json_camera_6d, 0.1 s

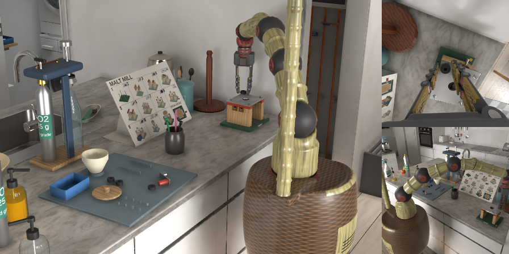R 248 -179 2775, 0 93 36, 97 8 -22, 35. Base. Camera 990, 0 -93 -36
{"arm": {"position": [0.248, -0.179, 2.775], "rotation": [0.234, -0.353, 0.906, 0.972, 0.082, -0.220], "gripper": 0.035}, "base": [0.000, 0.000, 0.000]}

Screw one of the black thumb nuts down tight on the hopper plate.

{"arm": {"position": [0.249, -0.179, 2.775], "rotation": [0.123, -0.359, 0.925, 0.992, 0.041, -0.116], "gripper": 0.020}, "base": [0.000, 0.000, 0.000]}
